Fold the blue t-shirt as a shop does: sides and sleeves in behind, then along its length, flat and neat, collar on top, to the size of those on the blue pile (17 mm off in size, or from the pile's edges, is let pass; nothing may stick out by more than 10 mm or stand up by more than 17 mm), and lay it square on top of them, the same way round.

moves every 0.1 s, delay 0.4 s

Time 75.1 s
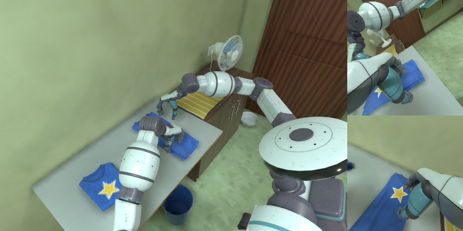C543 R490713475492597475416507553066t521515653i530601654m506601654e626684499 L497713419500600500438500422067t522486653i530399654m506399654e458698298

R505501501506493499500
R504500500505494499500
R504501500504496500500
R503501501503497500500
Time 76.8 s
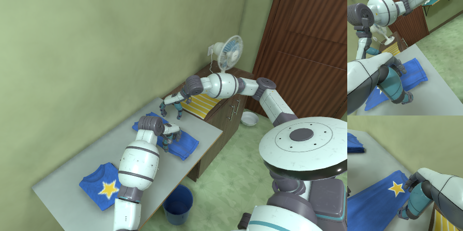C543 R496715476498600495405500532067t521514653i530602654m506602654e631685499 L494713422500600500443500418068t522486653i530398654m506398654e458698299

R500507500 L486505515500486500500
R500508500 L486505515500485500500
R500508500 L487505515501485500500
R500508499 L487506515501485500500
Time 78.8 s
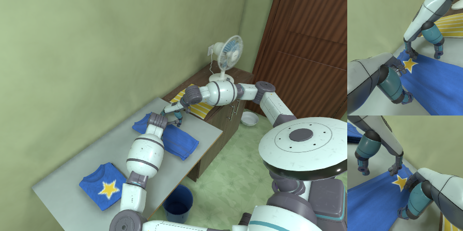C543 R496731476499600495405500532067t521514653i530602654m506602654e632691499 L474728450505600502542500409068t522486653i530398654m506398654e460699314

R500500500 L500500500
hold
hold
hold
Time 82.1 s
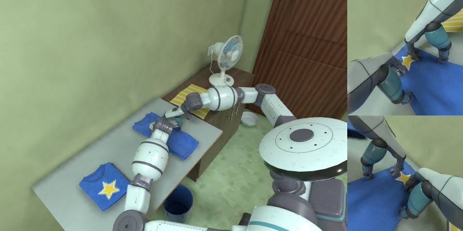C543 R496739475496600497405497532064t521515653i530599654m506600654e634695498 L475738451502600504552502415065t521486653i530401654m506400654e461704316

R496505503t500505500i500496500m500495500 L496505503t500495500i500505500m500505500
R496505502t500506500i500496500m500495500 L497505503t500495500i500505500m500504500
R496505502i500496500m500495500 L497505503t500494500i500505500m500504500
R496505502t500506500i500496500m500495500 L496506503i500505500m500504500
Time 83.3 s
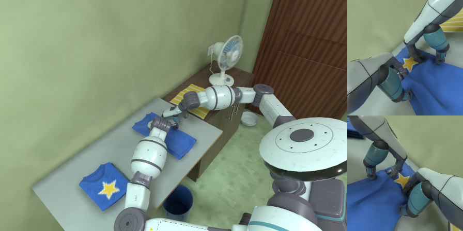C543 R493740477497600496405498532039t521523653i530583654m506582654e631695498 L473738454503600504552502414040t521478653i530419655m506417654e462704318

R496506502t500507500i500496500m500495500 L497506503t500493500i500506500m500505500
R496506503t500507500i500496500m500495500 L497506503t500492500i500507500m500505500
R496506503t500507500i500496500m500495500 L496506503t500492499i500507499m500505500
R497506503t500507500i500496501m500495500 Lt500491499i500508499m500505500
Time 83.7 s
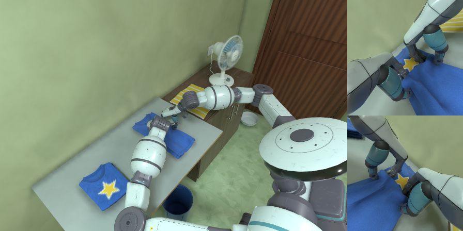C543 R492740477497600496405498532029t522527653i530578654m506576655e630695498 L472738455503600504552502414029t521474654i530425655m506422654e462704319

R497506503t499508499i500496500m500495499 L496506502t500492499i500507499m500505500
R497506502t499508500i500494500m500494500 L497506502m500505500
Rt499508500i500494500 Lt500497500m500505500
Rt500502500i500494500m500495500 Lt500498500m500505500
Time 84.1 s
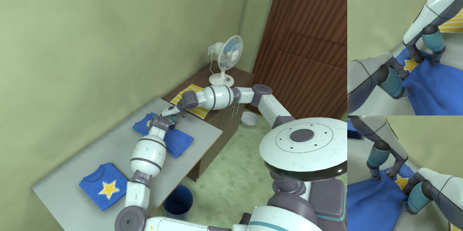C543 R490740478496600496405498532018t522533654i530573654m506570655e629695498 L471738456503600504552502414017t522467654i530432655m506429654e462704319

Rt500501499i500493499m500495499 Lm500506499
Rt501517495i499491496m500495497 Lt500490498i499506498m500502499
Rt502529491i499485493m500492495 L498507500500500499500t501477494i499514495m500505497
Rt504538486i499481490m501490494 Lt503466489i498521491m501508495
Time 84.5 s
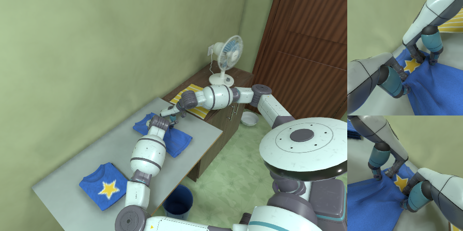C543 R490739478496600496405498532007t521539654i530567655m506565655e628695498 L471738457503600504552502414008t522464654i530437655m506434655e462704320

L498506500t503465487i498522490m501510495
R499506502 Lt503465487
Rm500489494 Lm500510495
Lm500510495
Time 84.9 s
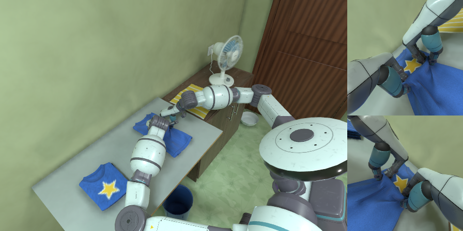C543 R490740478496600496405497532002t521541654i529563655m506563654e628695498 L471738457503600505552502414004t522462654i530438655m506437654e462704320

hold
Rt504535486i499478490 Lt504464487m501510495
hold
Lt504464486
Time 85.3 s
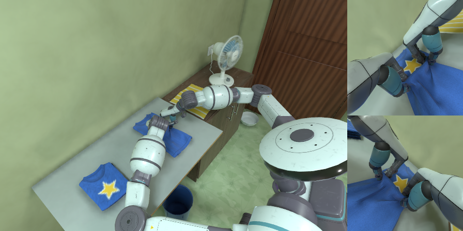C543 R490740478496600496405497532001t521542654i529564655m506563654e628695498 L471738457504600505552502414002t521461654i529439654m506438654e462704320

Rm502489494 Lm500511494
R499505501
R499503501500500499500 L498503500499500500500
R499500501 L498500500498500501500
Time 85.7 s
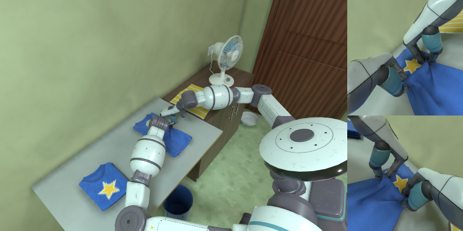C543 R490740478496600496405497532001t522542654i532563655m505563654e628695498 L471738457503600505552502414002t521461654i529439654m507438654e462704320

R498496502m500488494 L497496501
R498491503 L497492502
R497488503 L496488503
R495486504 L495487504
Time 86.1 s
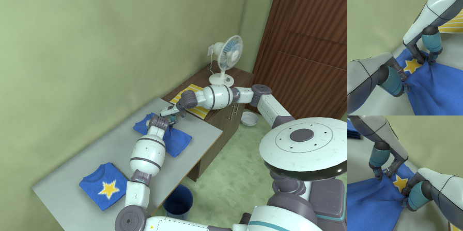C543 R490739479497600496405498532001t522542654i533563655m507563655e628695498 L470737457503600504552502414002t521461654i529439654m504439654e462704320

R493485505 L493485505
R493486506 L493486506
R495492504 L495491504
hold
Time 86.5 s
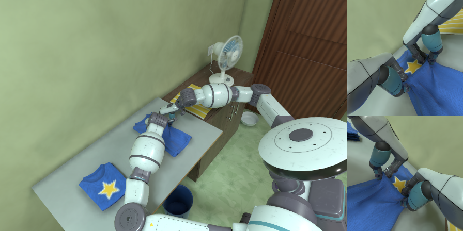C543 R488736480497600496405498532000t522542654i533563655m505562655e627694498 L469734458503600503552501415002t521461654i529439654m504439654e462702321

hold
hold
hold
R496494503 L496494503
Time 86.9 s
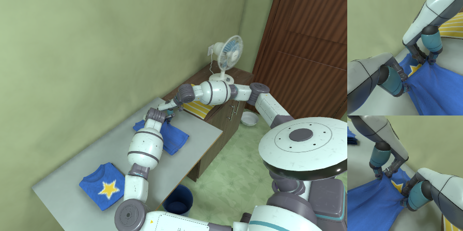C543 R486731482497600496405498532000t522542654i533563655m505562655e624692498 L467729460503600503552501414002t521461654i529439654m504439654e462699324

R492487507 L492488507e500489506
R489483509 L489484509
R489484509 L488483509
R488485509 L488483509
R488484509 L488484510
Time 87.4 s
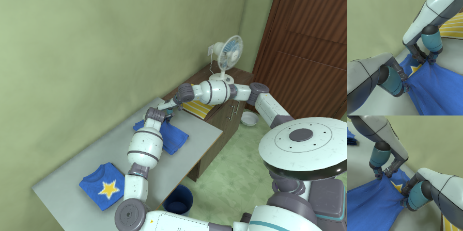C543 R485729482497600496405498532000t522542654i533563655m505562655e623692498 L466727461503600503552501414002t521461654i529439654m504439654e462699324

R489484510 L488484510
R489484509500500500500 L488483509
R488483509 L489483509
R488483509500500500500 L488484509
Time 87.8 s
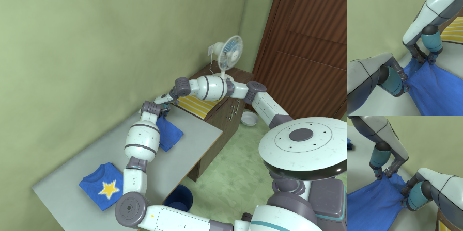C543 R480722486497600496405498532000t522542654i533563655m505562655e618690498 L461720465503600503552501414002t521461654i529439654m504439654e463694328

R488483509 L488484509
R489483509 L489483509e503486510
R490482508 L490482508e503486510
R491483507 L491481507e503487509
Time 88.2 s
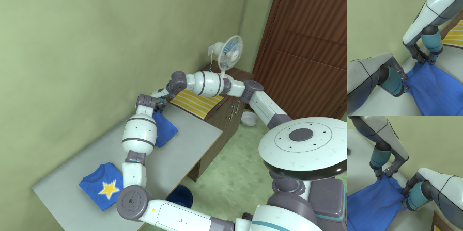C543 R475715490497600496405499532000t522542654i533563655m505562655e613687497 L456713469503600503552501414002t521461654i529439654m504439654e464690333

R492483507 L492483507e503489509
R492482507 L491482507e503487508
R493483505 L493483506
R494482504 L494482504
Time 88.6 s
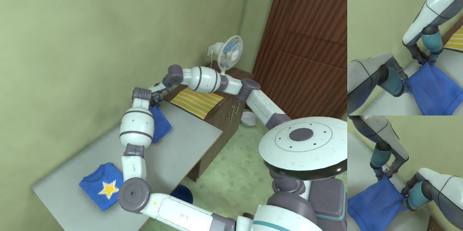C543 R470708494497600496405499532000t522542654i533563655m505562655e607684496 L451706472503600503552501414002t521461654i529439654m504439654e465684337

R496482504 L495482503
R496482503 L496482503
R497483502 L497484503
R498483502 L498484502
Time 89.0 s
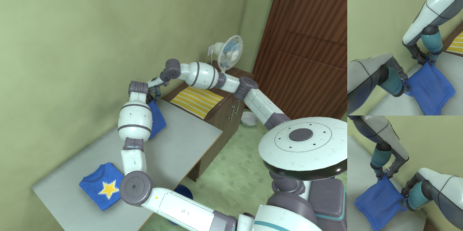C543 R467701497497600496405499532000t522542654i533563655m505562655e603681495 L448699475503600503552501414002t521461654i529439654m504439654e467679341

R499485501e498489499 L499484501
R499486500 L500485500
R500487500 L500487500
R500489500 L499489500
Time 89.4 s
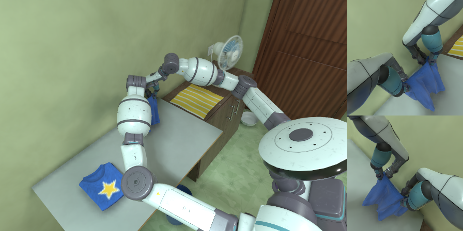C543 R465693498497600496405499532000t522542654i533563655m505562655e600677494 L446691476503600503552501414002t521461654i529439654m504439654e468675344

R500491500 L499492500
R500493500 L500494500
L500497500
hold
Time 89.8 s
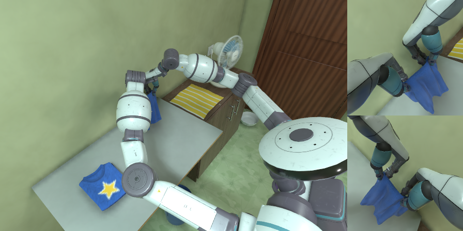C543 R465687498497600496405499533000t522542654i533563655m505562655e598673494 L446685477503600503552501414001t521461654i529439654m504439654e469671345

hold
L500500500
hold
hold
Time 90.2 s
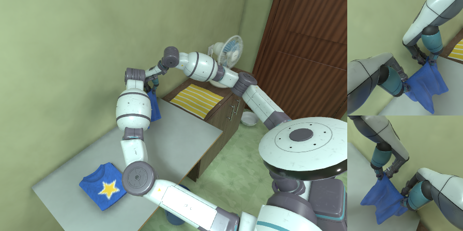C543 R465685498497600496405498532000t522542654i533563655m505562655e598672494 L446683477503600503552501414001t521461654i529439654m504439654e469670346

hold
hold
hold
hold
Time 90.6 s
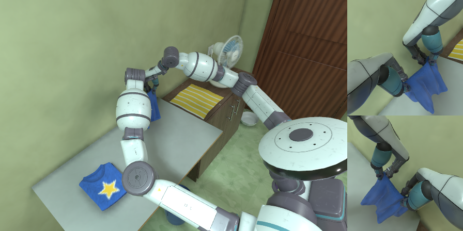C543 R465685498497600496405499532000t522542654i533563655m505562654e598672494 L446683477503600503552501414001t521461654i529439654m504439654e469670346

hold
hold
hold
hold
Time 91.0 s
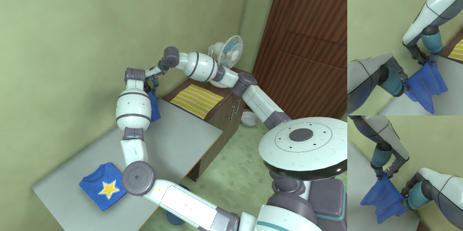C543 R465685498497600496405499532000t522542654i533563655m505562654e598672494 L446683477503600503552501414001t521461654i529439654m504439654e469670346

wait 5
R499500499 L499500499
R498500498 L498500498
R496499496 L496500495
R495499494 L494499493
R493499491501500501500 L493499491501500501500
R492499489 L492499490e495500488
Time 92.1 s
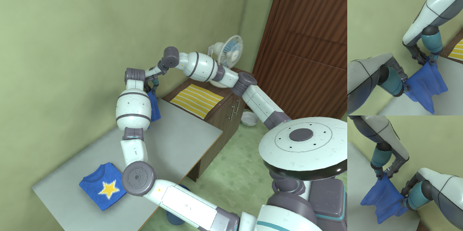C543 R465685498497600496405499533000t522542654i533563655m505562654e598672494 L446683477503600503552501414001t521461654i529439654m504439654e469670346

R490499488501500501500 L490499488501501501500e494500487
R489499486501500502500 L488498486501501502500e493500485
R487500484502500502500 L487500484501500502500
R486498483502500502500 L485498483501500501500
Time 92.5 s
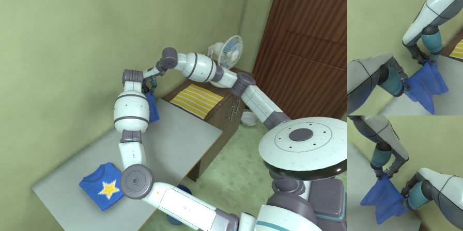C543 R462685495496600497405498532000t522542654i533563655m505562654e596672493 L443683473502600504552502414001t521461654i529439654m504439654e468671343

R485498481502501502500 L484498481502501501500t504464486
R484499479501501502500 L483499480502500502500
R483499478502500502500 L482499479502500502500
R482499478502500502500 L481498478501501502500
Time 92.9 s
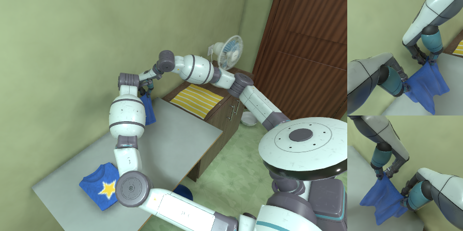C543 R457684489494600499406495533000t522542654i533563655m505562655e592672492 L438683468499600506551505414001t521461654i529439654m504439654e465671337

R481499476502500503500 L481499477501501502500e494503476
R480499476502501503500t503535486 L480499476502500502500e493501475
R480499475502501503500 L479499475502500503500
R480500474502500502500 L479500474502500502500
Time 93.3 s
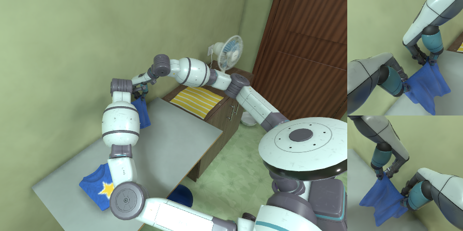C543 R450684480491600502406491533000t522542654i533563655m505562655e586671489 L430682459497600509550509414001t521461654i529439654m504439654e462673328

R479498473502500503500 L478499474502501502500
R479499473502500503500 L477499473502501503500
R479499473503501503500 L478499473502501503500
R478499473503501503500 L478500474502500502500e497503476
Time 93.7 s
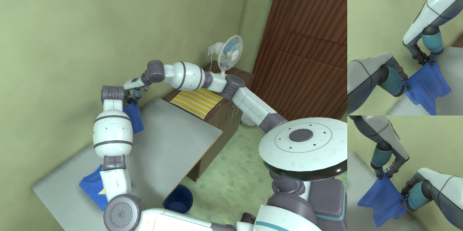C543 R441684470487599504407487534000t522542654i533563655m505562655e579671486 L422681449493599511549513414001t521461654i529439654m504439654e459675318

R478500473502500503500 L477500474502500502500
R478501473502500503500 L477500473503500503500
R478501473502501503500 L478501473503501503500
R478501473503501503500 L477500473502501503500
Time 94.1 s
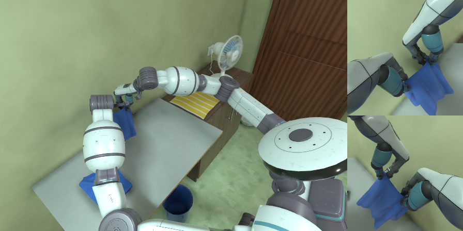C543 R431683459484598508408482534000t522543654i533564655m505562655e570670481 L412681438489598514548518414001t521461654i529439654m504439654e457678308

R479501473503500503500 L478501474502500502500
R480502474502500503500 L479501475502500502500e500503479
R480501475502500503500 L479501475502501503500e500502480
R480501475502500503500 L480501476502501503500e501504480
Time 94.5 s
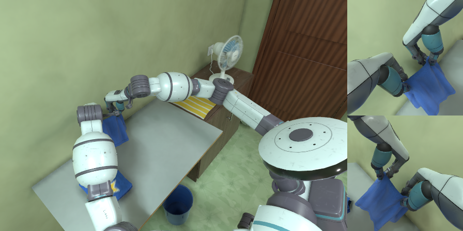C543 R421683448480597511409477534000t522543654i533564655m505562655e561669474 L402681427486597518547523415001t521461654i529439654m504439654e456680297

R481501476502501503500 L481502476502500502500e501505482
R482502478502501502500 L480502477502500502500e501504484
R483502479502500502500 L481501479502500502500
R484501479502500503500 L483501480502500502500
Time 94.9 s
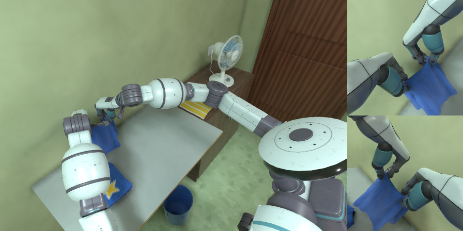C543 R412684437476596514410473533000t522543654i533564655m505562655e552668467 L392681416482596521545527415001t521460654i529439654m504439654e456682289

R485501480 L485502481502500502500
R485501482502501502500 L485502482501501502500
R487502483502500502500 L486501483501501502500
R488501485502500502500 L488500486502500502500
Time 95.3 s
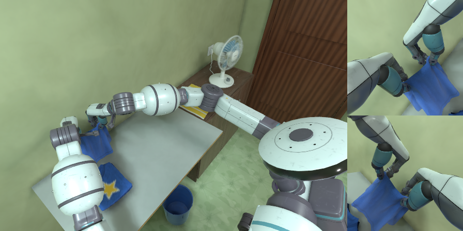C543 R404684428474595517411469533000t522543654i533564655m505562655e545667459 L384682407479595524544531416001t521460654i529439654m504439654e456684282

R490501488 L489501488
R491500489501500501500 L490501489501500501500
R493500490501500502500 L492501490
R494500493 L494501492500500501500
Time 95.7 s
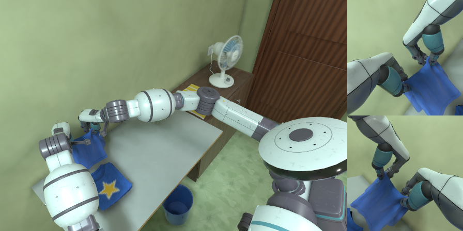C543 R398685420471594519412466532000t522543654i533564655m505562655e539667452 L378683399477594526542534416001t521460654i529439654m504439654e457686277

R496501495 L496500495
R498500497 L498499498
L499500499
hold
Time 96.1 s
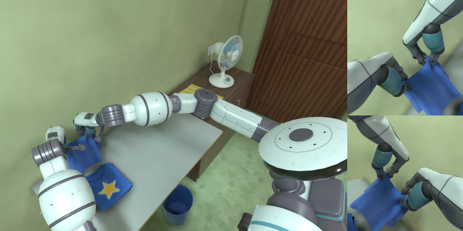C543 R394685416469593521412464532000t522543654i533564655m505562655e536666447 L374683395476593528542536417001t521460654i529439654m504439654e457687274

L500500500
hold
hold
hold
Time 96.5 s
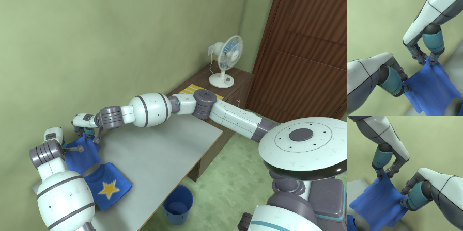C543 R393685415469593521412464532000t522543654i533564655m505562655e535666446 L373683394475593527542536417001t521460654i529439654m504439654e457687274

R500500500
L500499501
hold
hold
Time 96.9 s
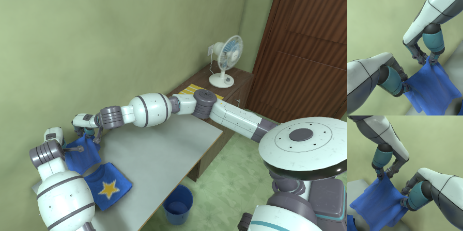C543 R393685415469593521413464532000t522543654i533564655m505562655e535666446 L373683394475593527542536417001t521460654i529439654m504439654e457687274

hold
hold
hold
hold
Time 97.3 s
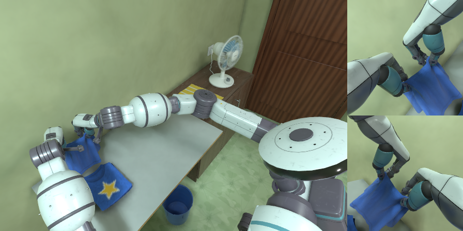C543 R393685415469593521413464532000t522543654i533564655m505562655e535666446 L373683394475593527542536416001t521460654i529439654m504439654e457687274

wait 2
R499503502 L499503501e500498499
R498506503 L499506502
R497509505 L498509503501500501500
R497511505 L498513503
R498513504501500501500 L499513502
R500514503 L501512501
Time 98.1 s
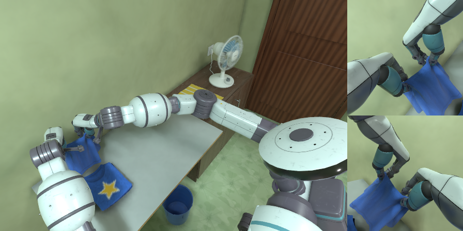C543 R393686415469593521412464532000t522543654i533564655m505562655e535666446 L373684395475593527542536417001t521460654i529439654m504439654e457687274

R502512501 L504511500
R504509498 L506510498501501501500
R507505494501500501500 L508506494
R510503491e503506505 L510503490
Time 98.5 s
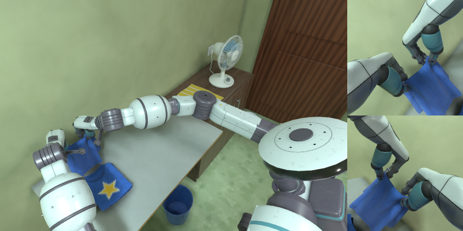C543 R392691417469592522413463532000t522543654i533564655m505562655e535669446 L372689396475593528542537417001t521460654i529439654m504439654e458689274

R513501489 L512501489501500500500
R514500489 L514500488
R515499488 L514499487e505499480
R516499486501501500500 L516499486500500500500e506498478
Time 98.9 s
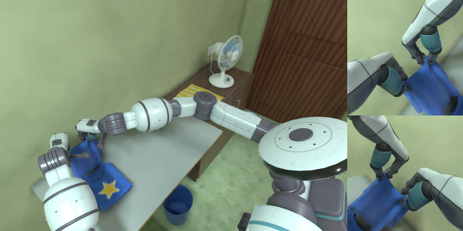C543 R394694415467592522413462531000t522543654i533564655m505562655e536671448 L375692394474592529541538417001t521460654i529439654m504439654e459692270

R516500485 L516500485501500501500
R516501485500500500500 L516501485
R516502486500500500500 L516502485
R517503487501500500500 L517504486
